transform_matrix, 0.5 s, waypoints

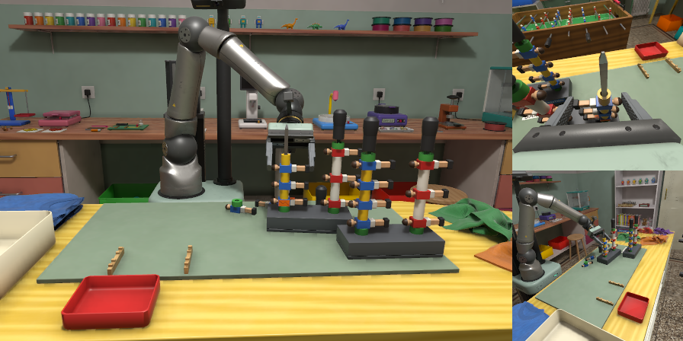R 481 319 163, 82 -9 -57, -11 -99 0, 88. Base. Camera 1364 186 393, -96 6 -27, 6 100 1
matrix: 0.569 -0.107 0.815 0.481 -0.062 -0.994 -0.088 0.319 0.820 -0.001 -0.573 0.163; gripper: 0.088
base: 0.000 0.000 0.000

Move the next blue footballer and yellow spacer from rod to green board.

matrix: 0.569 -0.107 0.815 0.481 -0.062 -0.994 -0.088 0.319 0.820 -0.001 -0.573 0.223; gripper: 0.078
